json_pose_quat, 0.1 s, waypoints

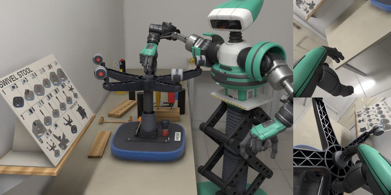R 442 -166 401, 4 -1 -100, 77 64 3, 65, tips 15 7 125, 23 86 125, 6 86 125, -10 41 66, -22 39 59. L 437 542 260, 1 0 -100, -82 57 -1, 72, tips 15 -3 124, 24 -90 125, 7 -90 125, -10 -40 66, -21 -39 59. Base. Camera 1200 1164 777, -46 -83 -32, -87 49 -2
{"right": {"position": [0.442, -0.166, 0.401], "rotation": [0.020, 0.425, 0.905, 0.006], "gripper": 0.065, "thumb": [0.015, 0.007, 0.125], "index": [0.023, 0.086, 0.125], "middle": [0.006, 0.086, 0.125], "ring": [-0.010, 0.041, 0.066], "little": [-0.022, 0.039, 0.059]}, "left": {"position": [0.437, 0.542, 0.260], "rotation": [0.005, -0.463, 0.886, -0.001], "gripper": 0.072, "thumb": [0.015, -0.003, 0.124], "index": [0.024, -0.090, 0.125], "middle": [0.007, -0.090, 0.125], "ring": [-0.010, -0.040, 0.066], "little": [-0.021, -0.039, 0.059]}, "base": [0.000, 0.000, 0.000]}

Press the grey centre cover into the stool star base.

{"right": {"position": [0.441, -0.167, 0.380], "rotation": [0.007, 0.424, 0.905, -0.008], "gripper": 0.066, "index": [0.024, 0.087, 0.125], "middle": [0.007, 0.087, 0.125], "ring": [-0.010, 0.041, 0.065], "little": [-0.021, 0.039, 0.059]}, "left": {"position": [0.439, 0.542, 0.260], "rotation": [0.003, -0.463, 0.887, -0.001], "thumb": [0.015, -0.002, 0.124], "ring": [-0.010, -0.040, 0.065], "little": [-0.022, -0.039, 0.059]}, "base": [0.000, 0.000, 0.001]}
